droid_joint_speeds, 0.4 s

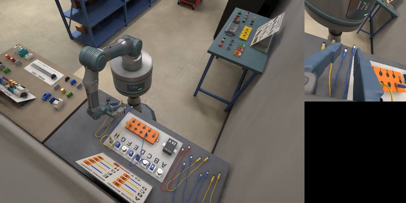R joints 40 58 109 16 65 -10, 303 -148 118, -42 68 -60, 75 63 20, 38. Torso joints 400. Base. Camera 1019 -147 1254, -52 18 -84, 25 97 5

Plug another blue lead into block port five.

[-0.10, 0.47, -0.43, -0.17, 0.39, 0.35, 0.58, 0.000, 0.000, 0.000, 0.000]
